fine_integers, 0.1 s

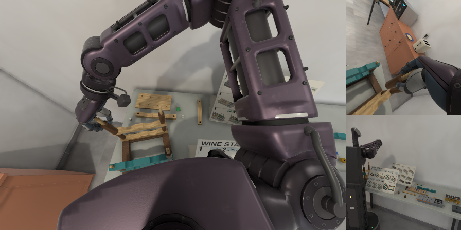R 295 156 315, 1 0 -100, -36 93 -1, 17, tips 13 25 104, 20 55 105, 5 54 105, -8 36 47, -18 35 43. Base. Camera 113 -16 643, 44 -10 -89, -23 -97 0
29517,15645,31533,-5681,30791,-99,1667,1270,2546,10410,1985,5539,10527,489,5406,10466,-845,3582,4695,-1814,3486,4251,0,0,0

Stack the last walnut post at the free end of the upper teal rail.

23895,17763,31241,-7975,30336,-39,200,1427,4206,9776,1906,4695,10207,474,4646,10155,-888,3526,4750,-1759,3402,4314,13,6,-3
